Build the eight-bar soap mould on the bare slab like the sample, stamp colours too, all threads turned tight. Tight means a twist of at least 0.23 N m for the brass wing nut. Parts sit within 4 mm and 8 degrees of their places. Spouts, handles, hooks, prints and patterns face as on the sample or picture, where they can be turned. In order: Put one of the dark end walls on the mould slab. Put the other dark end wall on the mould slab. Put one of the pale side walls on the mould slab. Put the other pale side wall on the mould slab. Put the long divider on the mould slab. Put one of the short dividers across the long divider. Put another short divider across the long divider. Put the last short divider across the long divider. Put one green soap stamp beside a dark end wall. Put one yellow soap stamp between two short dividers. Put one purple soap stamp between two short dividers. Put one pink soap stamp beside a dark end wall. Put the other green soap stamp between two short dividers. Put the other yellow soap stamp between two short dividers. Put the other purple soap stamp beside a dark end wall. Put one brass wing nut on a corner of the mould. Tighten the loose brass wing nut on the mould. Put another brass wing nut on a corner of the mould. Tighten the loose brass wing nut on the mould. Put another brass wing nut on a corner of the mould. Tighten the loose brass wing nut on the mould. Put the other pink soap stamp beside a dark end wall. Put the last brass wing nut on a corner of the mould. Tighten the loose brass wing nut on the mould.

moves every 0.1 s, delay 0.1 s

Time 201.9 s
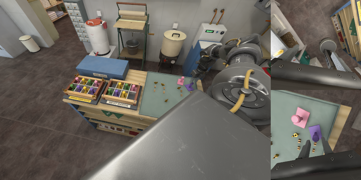C553 R630664397500600500598500522037e616559347 L354565236500600500581500559110e381487179 E464553

hold
hold
R499500501
hold
hold
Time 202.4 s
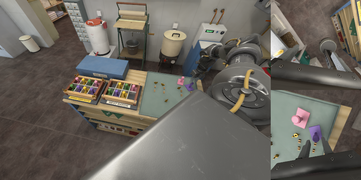C553 R629664398500600500598500522037e616559346 L354565235500600500581500559110e381487179 E464553

hold
R501506500500499500500
R501513500
R500515499
R500512499
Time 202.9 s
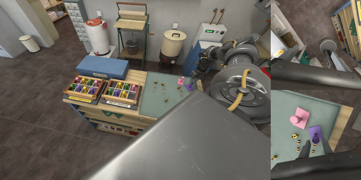C553 R629668398500600500597500523037e614561347 L354565235500600500581500559110e381487179 E464553

R500507500
hold
hold
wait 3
R501499500
hold
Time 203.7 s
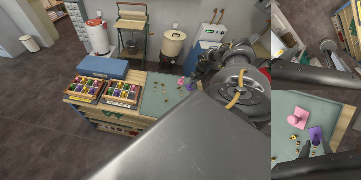C553 R629670397500600500597500522037e613563348 L354565235500600500581500559110e381487179 E464553

hold
hold
R500500499500500500482
hold
hold
hold
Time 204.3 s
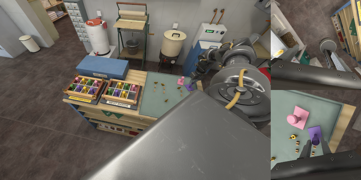C553 R630670397500600500597500522024e613563348 L354565235500600500581500559110e381487179 E464553

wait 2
R500498500500500500494
R500488500
R498475500
R488462497500501501500
R475457493500502501500
